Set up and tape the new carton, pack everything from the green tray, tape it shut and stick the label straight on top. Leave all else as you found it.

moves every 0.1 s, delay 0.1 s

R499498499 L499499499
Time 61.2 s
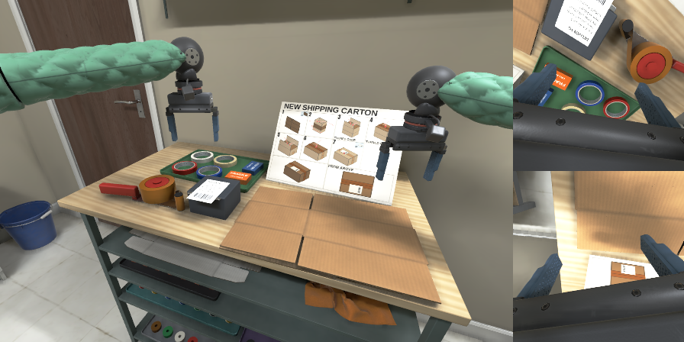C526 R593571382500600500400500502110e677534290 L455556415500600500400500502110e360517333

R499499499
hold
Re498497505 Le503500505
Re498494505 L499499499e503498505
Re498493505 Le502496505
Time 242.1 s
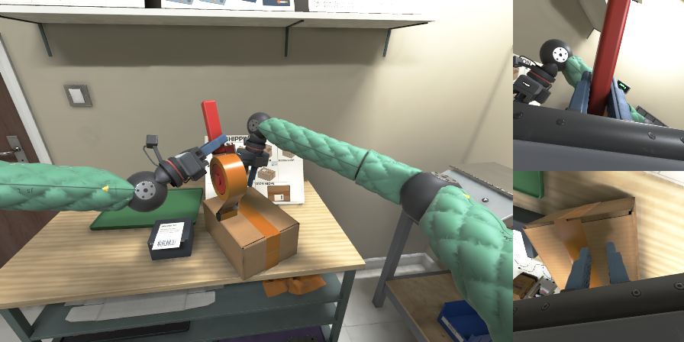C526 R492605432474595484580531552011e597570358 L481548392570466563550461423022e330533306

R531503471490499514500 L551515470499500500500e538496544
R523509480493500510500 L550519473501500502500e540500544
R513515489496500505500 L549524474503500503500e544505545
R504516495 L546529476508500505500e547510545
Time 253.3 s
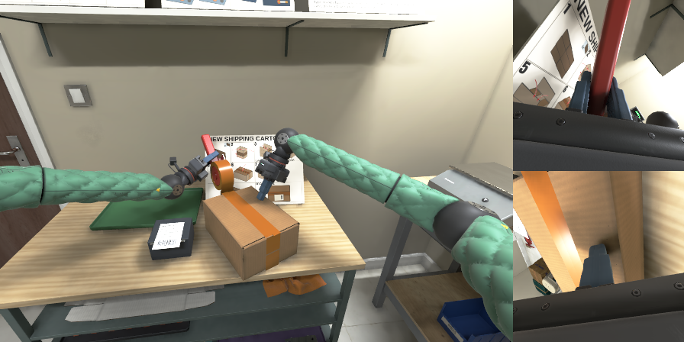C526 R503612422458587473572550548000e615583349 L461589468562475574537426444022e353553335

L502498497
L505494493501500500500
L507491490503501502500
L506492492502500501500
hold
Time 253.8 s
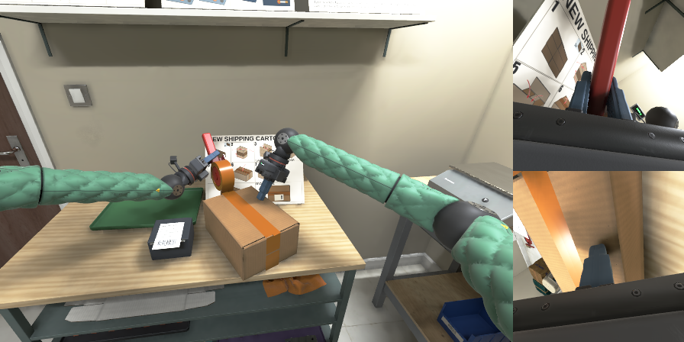C526 R503612422458587473572550548000e615583349 L462587466563473572539430440022e353553335

hold
hold
L505495493500500501500
L507491489503500502500
L506492491502500501500
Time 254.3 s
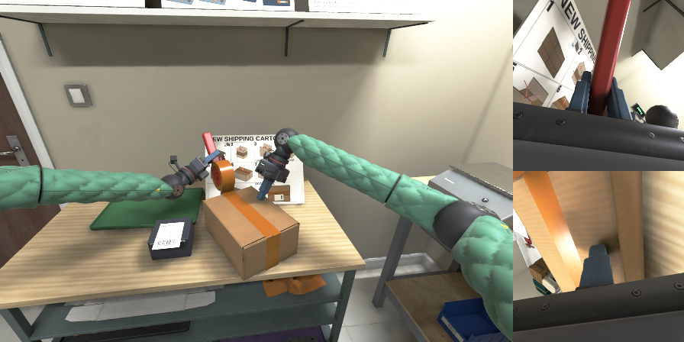C526 R503612422458587472572550548000e615583349 L463586465564472572540432439022e353552334

hold
hold
hold
L499488504499501500500e508494506
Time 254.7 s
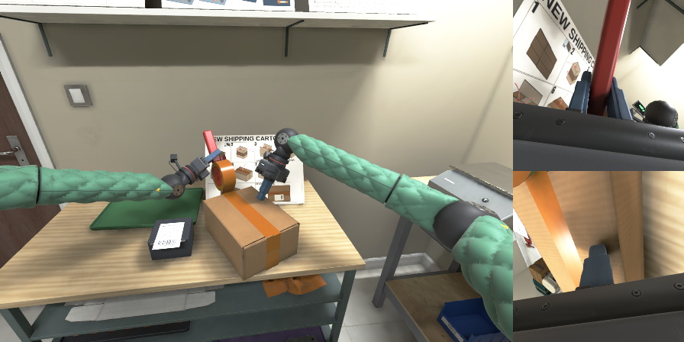C526 R503612422458587472572550548000e615583349 L463585464564471571542436436022e352552334

L495475510
L495462508500500500500
L500459498502500501500
L508459483512500508500e500486498
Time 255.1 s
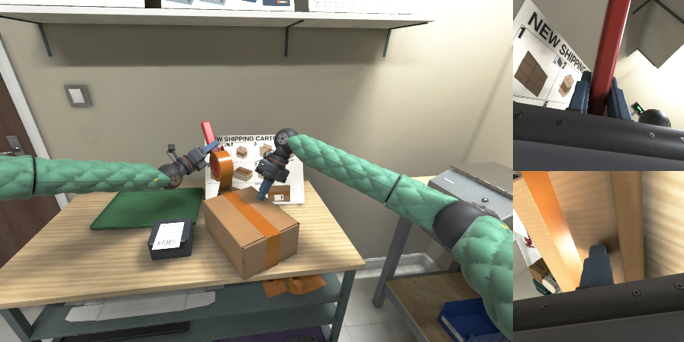C526 R502612422458586472572550548000e615584349 L462574466565471570542436435022e352548333

L516463469522500515500e500486498
L521468460528500518500e500488498
L522472457527500517500e499490497
L524476455520501512500e497494496
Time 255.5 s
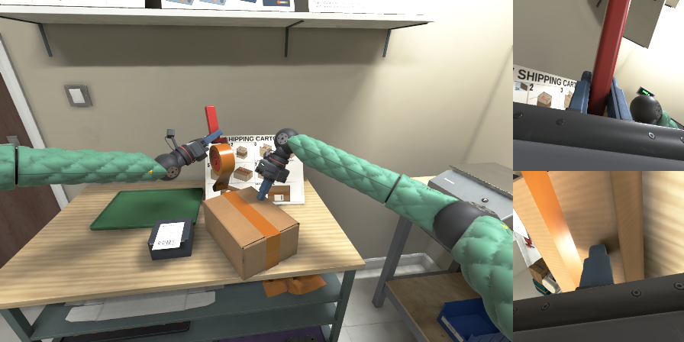C526 R503612422458587473572550548000e615583350 L468560453572464560552470420022e349541330

L526479453511501507500e496495495
L529484450502501502500e495499495
L530489450495500497500e496500496
L532493448491500495500e499500499
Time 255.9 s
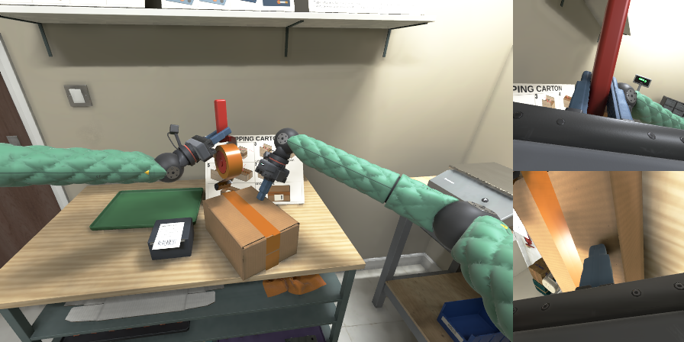C526 R503612423458587473572550548000e615584350 L478553434575463555554485417022e345538325

L534495446490501494500e503497502
L534498448490501494500e507497506
L535502448489500493500e511498510
R501506499 L535505450488500492500e514499514
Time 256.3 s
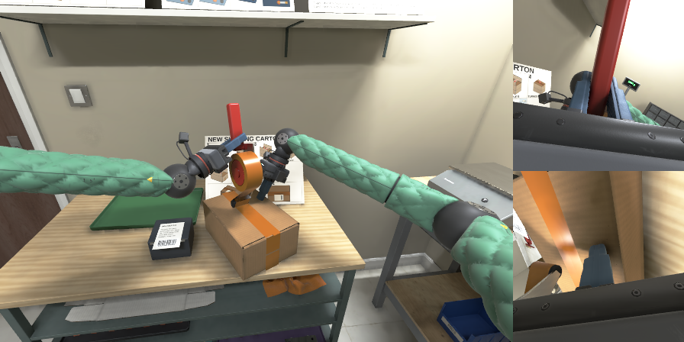C526 R503612423458587473572550548000e615584350 L492553412572465560552469420022e344536324

L535509451488500492500e518499518
L535513452491500494500e523504522
L535518454e526508525
L535523457508500504500e531510528
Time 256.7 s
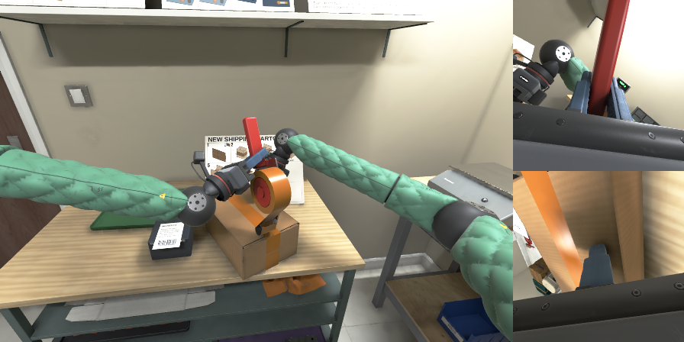C526 R502611423458586473572550548000e615584350 L506558392568468565549453426022e350534330

L537528458519500511500e535509530
L537533458524501515500e537510529
L534531462523501514500e534510526
L522521475515500509500e525507518
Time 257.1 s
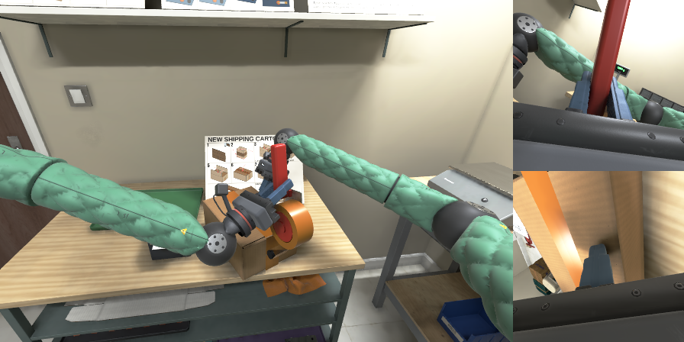C526 R502612423458586472572550548000e614584350 L520570375574463556554482418022e363537341

Le511504508
hold
hold
L500498499500500500500
